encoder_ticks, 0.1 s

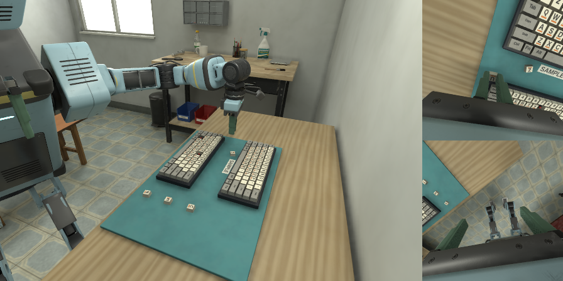R joints 146 8 -74 99 -63 104 -82, 365 26 263, 0 0 -100, 0 -100 0, 110. L joints -22 77 68 95 83 -103 21, 339 649 61, 0 0 -100, 47 -88 0, 15. Torso joints 328. Base. Camera 812 57 441, -61 62 -50, 71 71 2
3714,2140,1206,3176,1336,3230,1114,110,1793,2924,2819,3133,2996,879,2290,15,328,0,0,2048

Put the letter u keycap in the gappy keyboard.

3712,2140,1205,3177,1335,3228,1114,110,1782,2930,2847,3161,3006,855,2088,0,330,0,0,2048
